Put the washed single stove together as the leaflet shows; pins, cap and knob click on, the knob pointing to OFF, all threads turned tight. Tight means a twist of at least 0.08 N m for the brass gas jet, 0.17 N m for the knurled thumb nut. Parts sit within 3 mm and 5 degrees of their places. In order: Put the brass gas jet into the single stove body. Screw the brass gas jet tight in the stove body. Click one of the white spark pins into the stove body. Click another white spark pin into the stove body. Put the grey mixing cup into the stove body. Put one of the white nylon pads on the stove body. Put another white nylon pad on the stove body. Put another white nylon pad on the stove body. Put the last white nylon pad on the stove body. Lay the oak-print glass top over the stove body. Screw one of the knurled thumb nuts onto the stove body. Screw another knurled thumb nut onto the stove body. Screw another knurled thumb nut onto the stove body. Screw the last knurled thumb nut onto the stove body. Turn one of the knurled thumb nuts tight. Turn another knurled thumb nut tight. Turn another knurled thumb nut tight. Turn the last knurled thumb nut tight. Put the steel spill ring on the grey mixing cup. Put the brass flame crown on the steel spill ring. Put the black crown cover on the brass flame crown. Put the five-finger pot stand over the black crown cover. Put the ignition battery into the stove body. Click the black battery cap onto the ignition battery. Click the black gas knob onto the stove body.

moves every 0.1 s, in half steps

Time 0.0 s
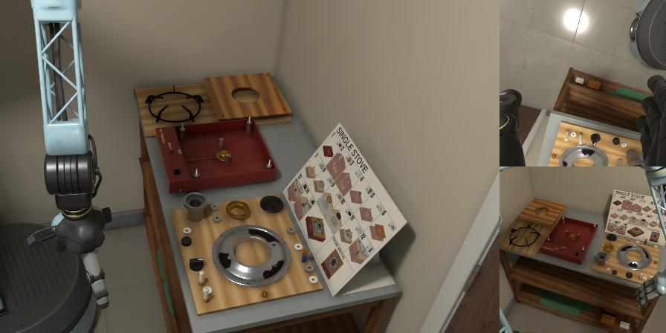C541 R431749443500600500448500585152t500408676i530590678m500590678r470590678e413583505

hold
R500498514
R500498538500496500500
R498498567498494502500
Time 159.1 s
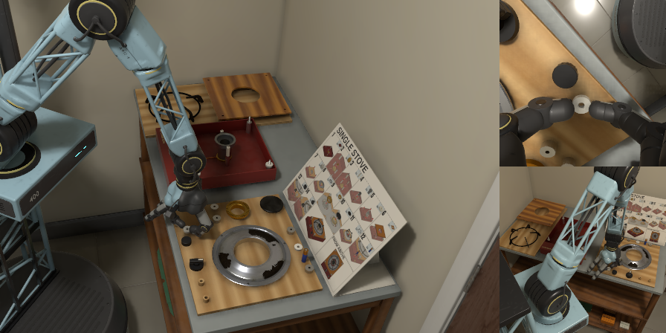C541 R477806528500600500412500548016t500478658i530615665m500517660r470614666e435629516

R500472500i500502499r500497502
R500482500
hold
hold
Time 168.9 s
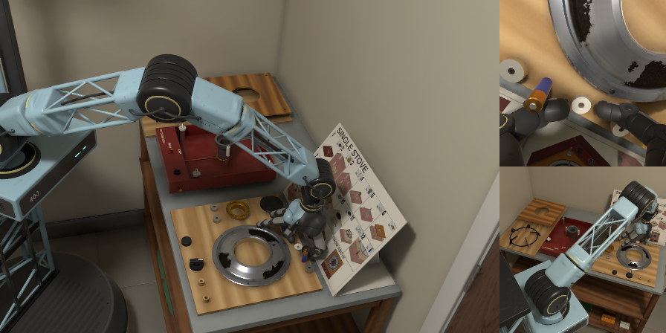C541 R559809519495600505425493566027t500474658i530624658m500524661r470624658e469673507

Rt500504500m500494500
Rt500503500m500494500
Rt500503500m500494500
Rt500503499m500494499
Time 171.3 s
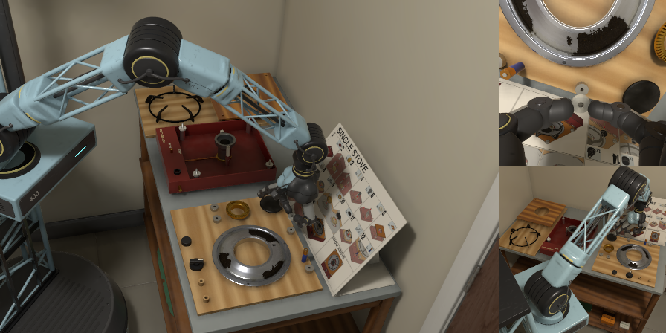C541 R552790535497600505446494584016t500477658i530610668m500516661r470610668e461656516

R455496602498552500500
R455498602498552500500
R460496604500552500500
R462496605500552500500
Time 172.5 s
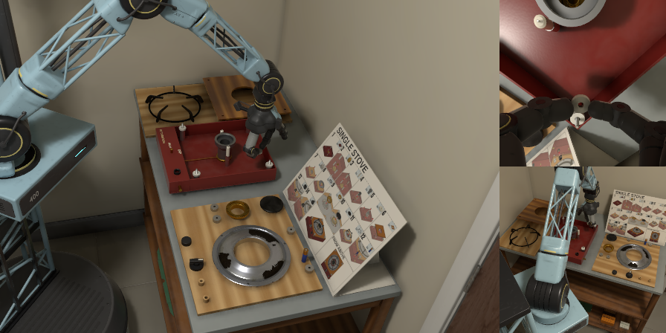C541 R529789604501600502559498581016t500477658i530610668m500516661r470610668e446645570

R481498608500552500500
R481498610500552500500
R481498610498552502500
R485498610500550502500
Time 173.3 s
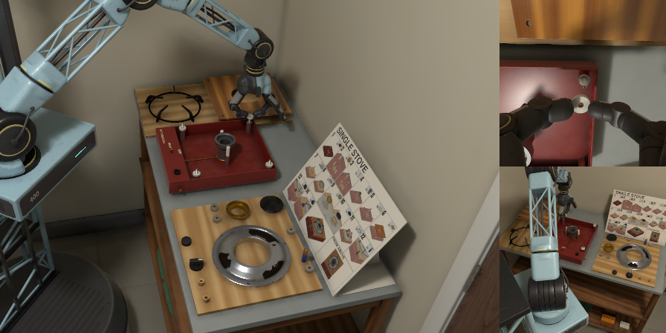C541 R523788649500600500598500521016t500477658i530610668m500516661r470610668e436656602

R496498539500520500500
hold
R500500498
R500500498
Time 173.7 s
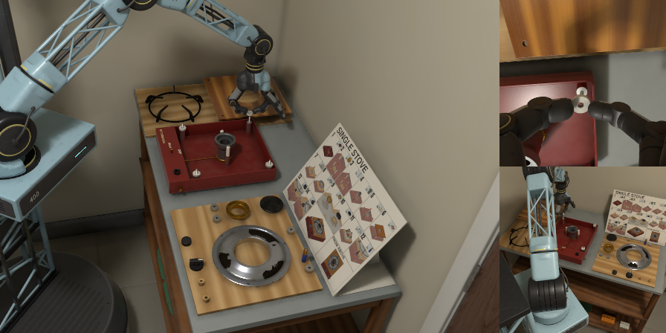C541 R522788652500600500599500515016t500477658i530610668m500516661r470610668e435659605

R500502500
R502510498502500500500
R503522495
R501528496
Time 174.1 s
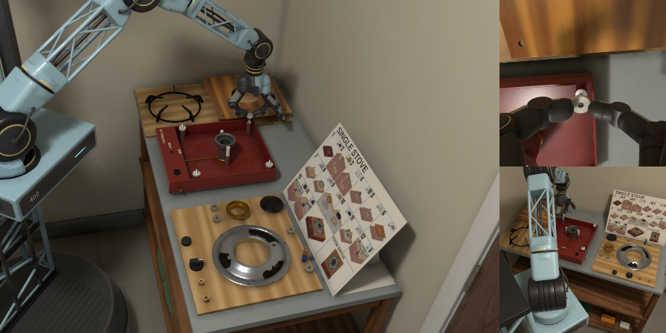C541 R523791652500600500599500515016t500477658i530610668m500516661r470610668e436660605

R500526498
R500522500
R500518500
R500510500
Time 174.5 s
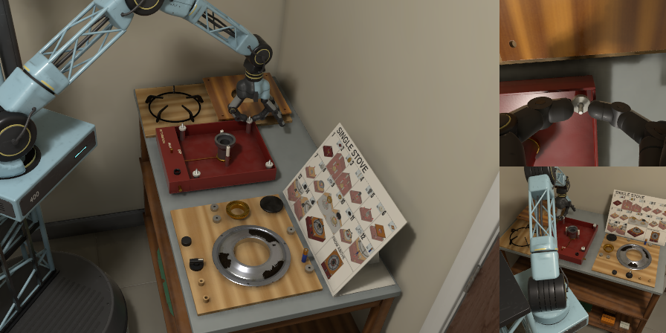C541 R523796652500600500599500515016t500477658i530610668m500516661r470610668e438662606

hold
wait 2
Rt500502499
Rt500501500m500499500
Rt500499500m500501500
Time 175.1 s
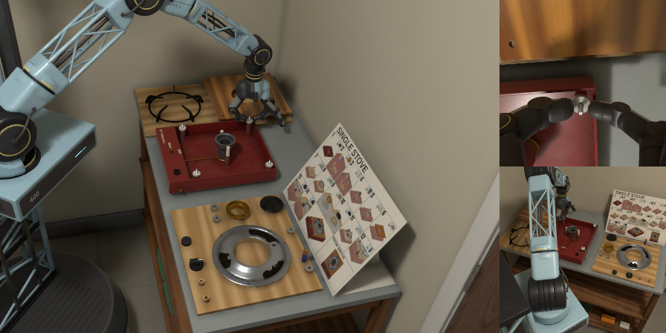C541 R523796652500600501599499515016t500477659i530610668m500516661r470610668e438662606

hold
Rt500498500m500502500
Rt500497500i500506496m500506500r500506496
Rt500494499i500510493m500508499r500510493
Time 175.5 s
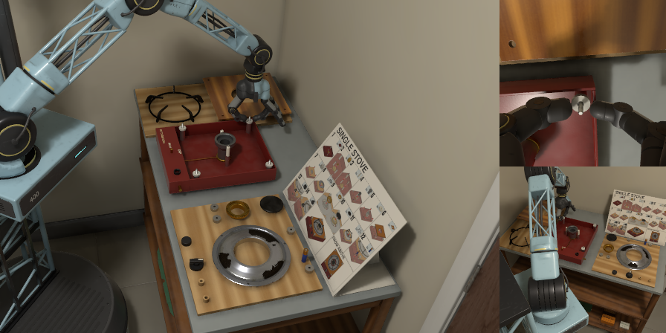C541 R523796652500600501599499515022t500475659i530613666m500520661r470613666e438662606

Rt500496499i500511492m500506499r500511492
Rt500499499i500508493r500508493
Rt500501500
R500498500i500504496r500504496
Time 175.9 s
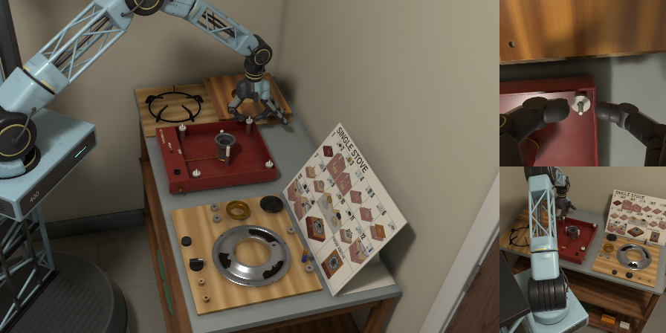C541 R523796652500600501599499515028t500473658i530620661m500524660r470620661e438662606

R500484500i500503497r500503497
R500470498
R500462498e484482501
R500466500i500503497r500503497e484484502
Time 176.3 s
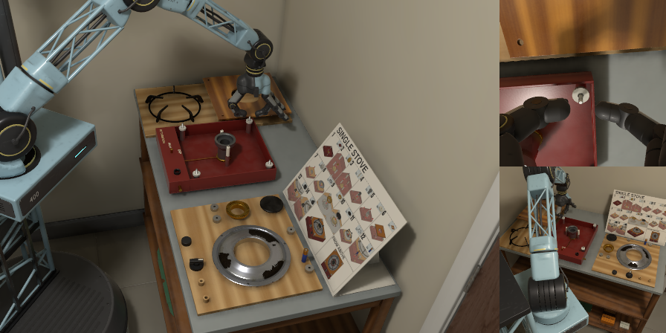C541 R523790652501600501599499515028t500473658i530619662m500524660r470619662e436660605

R498478502i500503497r500503497e492490499
Ri500503497r500503497e498496498
Ri500503497r500503497
hold
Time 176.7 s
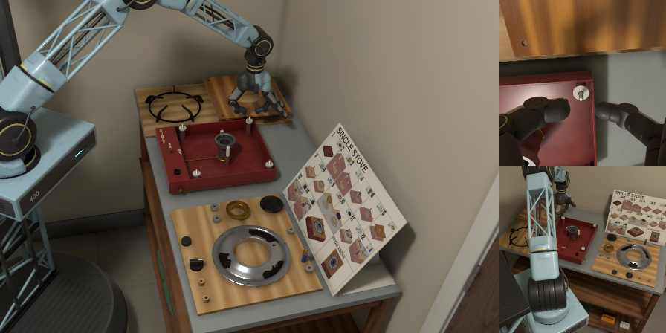C541 R523788652501600501599499515028t500473658i530616664m500524660r470616664e435658605

Ri500510491r500510491
Rt500493508i500506495m500508507r500506495
Rt500475518i500494504m500528518r500494504
Rt500452520i500484511m500551519r500484511
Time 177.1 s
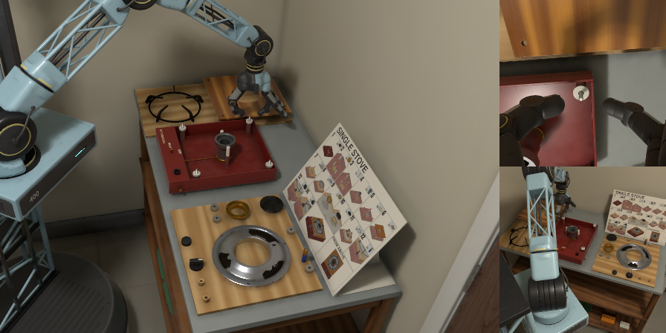C541 R523788652501600501599499515060t500459671i530613667m500542674r470613667e435658605

Rt500446511i500478513m500555509r500478513
Ri500486507r500486507
Rt500476496i500495501m500518497r500495501
Ri500502498r500502498
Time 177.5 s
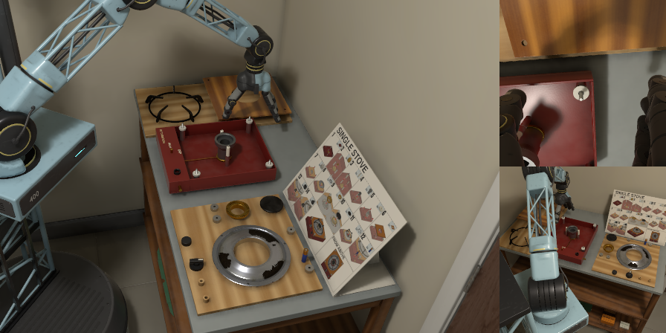C541 R523788652500600501599499515152t500412677i530592679m500590678r470592679e435658605

Rt500494498
R500498500500498498500t500500499i500496499m500498500r500497499
R493490509500480498500t500505500i500492501m500494500r500492501
R487482518500458498500t500509500i500489501m500491500r500489501
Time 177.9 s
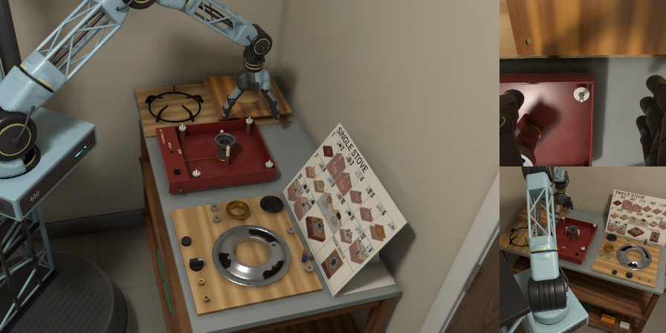C541 R522787653501600501597498526151t500412676i530587678m500586678r470587678e434658605

R482486525502440498500t500510500i500490500m500491500r500489500
R478494530502430498500t500510500i500490500m500490500r500489500
R477498532502426498500t500508499i500490499m500490499r500490499
R477498534502424498500t500506500i500490500m500490500r500490500
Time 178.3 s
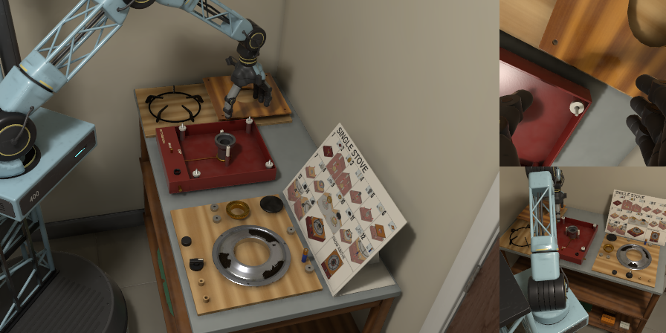C541 R517785660502600503570496572126t500423676i530573678m500573678r470573678e435655602

R477498534504424497500t500505500i500489500m500490500r500490500
R479500532504424499500t500506500i500489500m500489500r500489500
R477500532502424500500t500507500i500490500m500490500r500490500
R479500532502426500500t500508500i500496500m500496500r500496500
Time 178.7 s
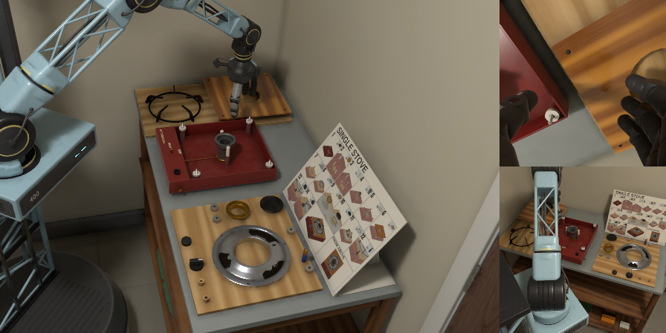C541 R512785668501600506518494598107t500430676i530561678m500561678r470561678e438655598

R477500534504426499500t500509500i500497500m500497500r500497500e517510489
R479500534504424501500t500501500i500499500m500499500r500499500e519512489
R477498534504424501500t500499500i500497500m500497500r500497500e521516491
R479498534504424501500t500500499i500499500m500499500r500499500
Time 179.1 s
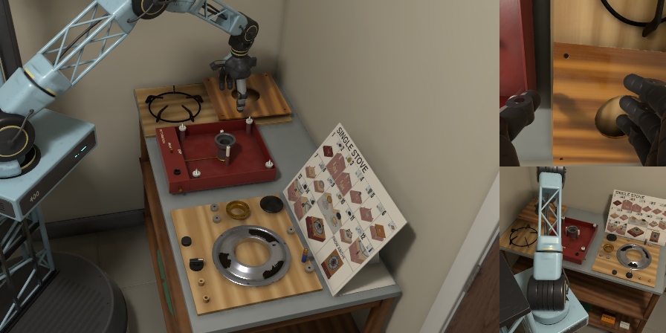C541 R507785675496600508461491592102t500433676i530559678m500559678r470559678e442657595

R477500532502424502500t500504499
R479500534502424502500t500504500i500499500m500499500r500499500
R479500534502424502500t500504500i500498500m500498500r500498500
R479500534503426504500t500503500i500500499m500500499r500500499
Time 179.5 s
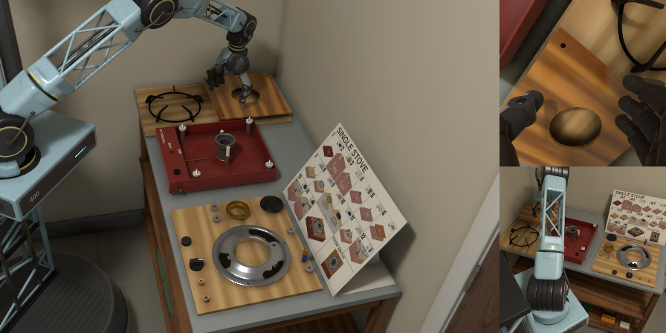C541 R502785682491599505417489555097t500437676i530558678m500558678r470558678e447663595

R479500534503426504500t500504500i500499500m500499500r500499500
R477502534502424502500t500502500i500501500m500501500r500501500
R477500536502424502500t500501500
R477502534501426504500
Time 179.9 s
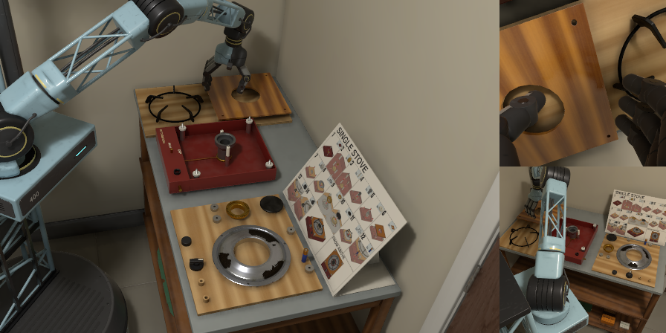C541 R497785690487599501401487501096t500439676i530558678m500558678r470558678e450671598

R482512529498438502500
R485520523500452502500
R490514512500474502500
R498504502500492500500
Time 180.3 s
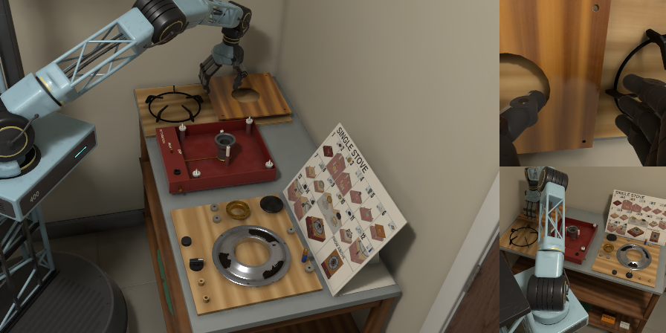C541 R495788694486599496405485471096t500439676i530558678m500558678r470558678e451679602

hold
hold
R500514502500502500500
R501530506500504500500
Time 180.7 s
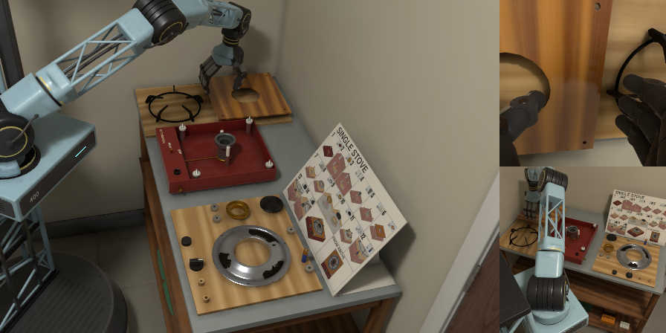C541 R495790694486599496405485472096t500439676i530558678m500558678r470558678e451679603

R501538506
R503536504500502498500
R502534500
R502532500
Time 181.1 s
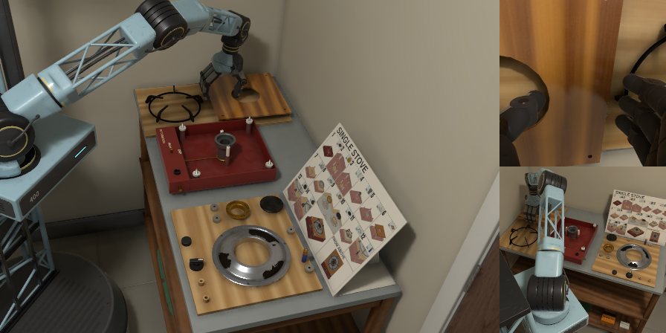C541 R495799695486599496405486473096t500439676i530558678m500558678r470558678e452684605

R500526500
R500520500
R500510500
hold
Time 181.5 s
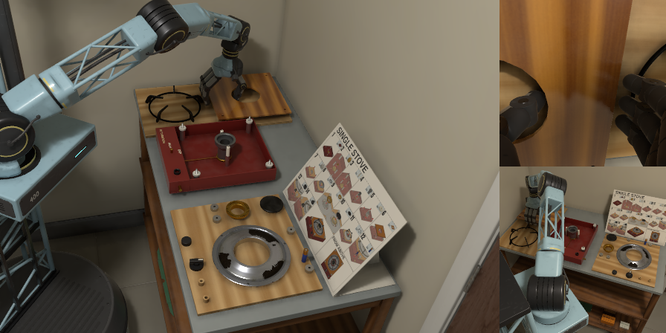C541 R495802695487599496405486473096t500439676i530558678m500558678r470558678e453687606

hold
Rt500503500i500496500m500496500r500496500
Rt500505500i500495500m500495500r500495500
Ri500495500m500495500r500495500
